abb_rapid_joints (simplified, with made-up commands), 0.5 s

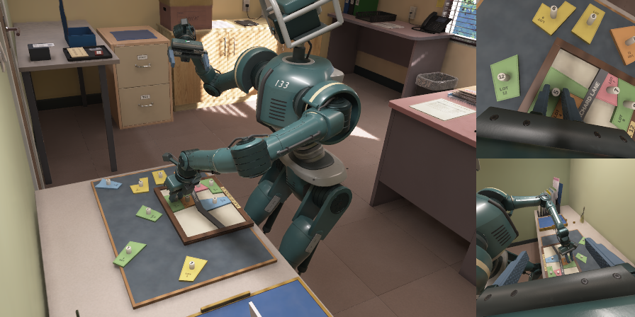R joints 10 61 38 126 -45 87 -35, 296 -255 434, 21 91 -35, 97 -17 15, 110. L joints 85 17 -114 96 -103 38 10, 429 -55 47, 11 -44 -89, -97 -25 0, 24. Torso joints 370. Base. Camera 787 1065 838, -41 -78 -48, -89 45 4
T_ROB_R: MoveAbsJ [9.6,60.5,38.2,125.5,-45.0,86.8,-35.4], v10, fine, tool0;
T_ROB_R: g_MoveTo 110.0;
T_ROB_L: MoveAbsJ [84.8,16.9,-114.4,96.3,-103.3,38.2,9.9], v10, fine, tool0;
T_ROB_L: g_MoveTo 23.5;
Set_torso [369.7];
Set_base [0.0,0.0,0.0];

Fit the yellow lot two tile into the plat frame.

T_ROB_R: MoveAbsJ [9.3,60.2,38.3,125.7,-45.3,86.9,-35.6], v10, fine, tool0;
T_ROB_L: MoveAbsJ [87.2,18.1,-113.8,98.3,-101.5,39.2,9.6], v30, fine, tool0;
Set_torso [371.9];
Set_base [-0.2,0.2,0.0];
